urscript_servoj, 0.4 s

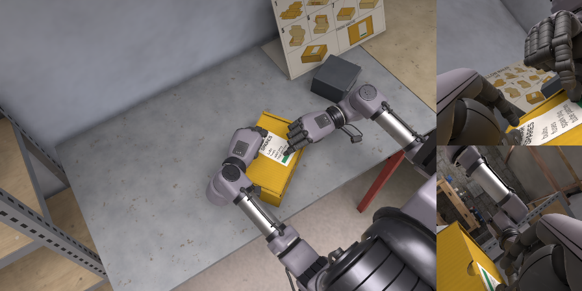R joints -6 3 109 84 -77 -93, 401 -36 95, 35 68 -65, -8 71 70, 7, tips 14 32 124, 22 65 126, 5 43 74, -11 40 66, -27 37 59. L joints 3 -7 98 69 -70 -74, 482 -2 89, 28 -64 -71, -28 65 -70, 0, tips 17 -41 121, 22 -61 125, 5 -44 74, -11 -40 66, -27 -38 60. Torso joints 519. Base. Camera 79 390 1028, 43 -26 -86, -63 -77 -8
servoj([-0.1113, 0.0454, 1.8980, 1.4630, -1.3515, -1.6291]) # right
rq_move(236) # right
set_thumb([0.014, 0.032, 0.124]) # right
set_index([0.022, 0.065, 0.126]) # right
set_middle([0.005, 0.043, 0.074]) # right
set_ring([-0.011, 0.040, 0.066]) # right
set_little([-0.027, 0.037, 0.059]) # right
servoj([0.0540, -0.1234, 1.7157, 1.2090, -1.2231, -1.2991]) # left
rq_move(255) # left
set_thumb([0.017, -0.041, 0.121]) # left
set_index([0.022, -0.061, 0.125]) # left
set_middle([0.005, -0.044, 0.074]) # left
set_ring([-0.011, -0.040, 0.066]) # left
set_little([-0.027, -0.038, 0.060]) # left
set_torso([0.519])
set_base([0.000, 0.000, 0.0000])

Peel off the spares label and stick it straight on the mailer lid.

servoj([-0.1230, 0.0547, 1.9621, 1.4559, -1.3561, -1.5635]) # right
rq_move(167) # right
set_thumb([0.019, 0.007, 0.125]) # right
set_index([0.023, 0.071, 0.126]) # right
set_middle([0.005, 0.044, 0.074]) # right
servoj([0.0334, -0.1248, 1.7627, 1.1819, -1.2357, -1.2665]) # left
rq_move(123) # left
set_thumb([0.009, 0.010, 0.122]) # left
set_index([0.023, -0.069, 0.126]) # left
set_ring([-0.011, -0.039, 0.066]) # left
set_torso([0.518])
set_base([0.000, 0.000, -0.0001])
